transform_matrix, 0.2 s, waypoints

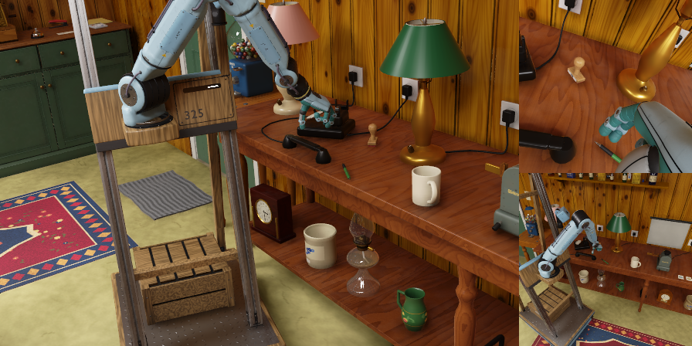R 277 459 919, -27 -3 -96, 3 100 -4, 64, tips 15 7 125, 24 86 126, 6 87 125, -10 41 66, -21 39 59. Camera 2133 -206 1576, -90 23 -38, 28 96 -8
matrix: -0.963 0.030 -0.267 0.277 0.040 0.999 -0.033 0.459 0.266 -0.042 -0.963 0.919; gripper: 0.064; thumb: 0.015 0.007 0.125; index: 0.024 0.086 0.126; middle: 0.006 0.087 0.125; ring: -0.010 0.041 0.066; little: -0.021 0.039 0.059

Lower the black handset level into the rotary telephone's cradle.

matrix: -0.952 -0.106 -0.289 0.210 -0.095 0.994 -0.052 0.464 0.292 -0.022 -0.956 0.903; index: 0.024 0.086 0.125
